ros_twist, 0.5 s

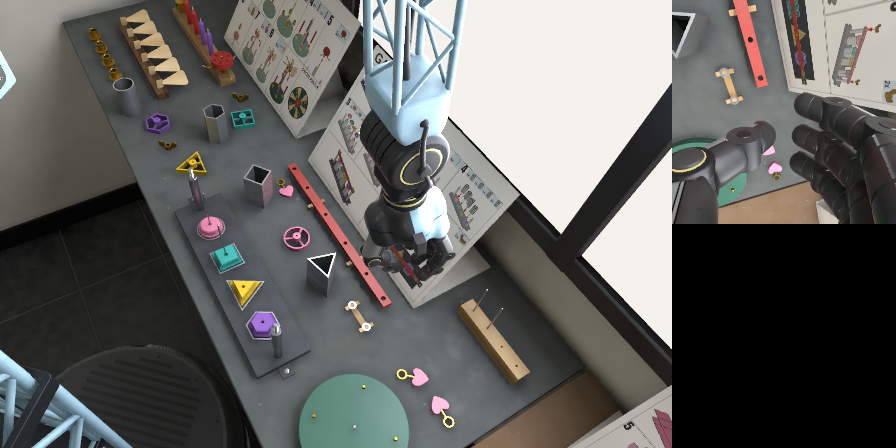R 292 -561 186, 7 -16 -98, 48 -86 18, 14, tips 0 -19 176, 30 17 178, 0 17 178, -30 17 178. Camera -172 -514 905, 57 9 -82, 23 -97 6

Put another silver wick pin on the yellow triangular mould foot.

twist: {linear: {x: -0.012, y: -0.263, z: -0.011}, angular: {x: -0.01, y: -0.02, z: 0.00}}
gripper: {position: 0.014}
thumb: {thumb_x: 0.000, thumb_y: 0.000, thumb_z: 0.000}
index: {index_x: 0.000, index_y: 0.000, index_z: 0.000}
middle: {middle_x: 0.000, middle_y: 0.000, middle_z: 0.000}
ring: {ring_x: 0.000, ring_y: 0.000, ring_z: 0.000}
